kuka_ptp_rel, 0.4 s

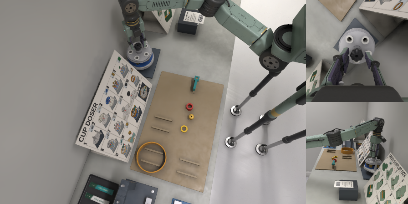R joints 27 105 -81 61 99 -105 -96, 849 57 172, 0 0 -100, 73 68 0, 45. Torso joints 605. Base. Camera 533 627 961, 17 -35 -92, -95 -30 -7

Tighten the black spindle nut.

PTP_REL {A1 -0.21, A2 -0.84, A3 1.54, A4 0.01, A5 -1.61, A6 -1.04, A7 -51.17}
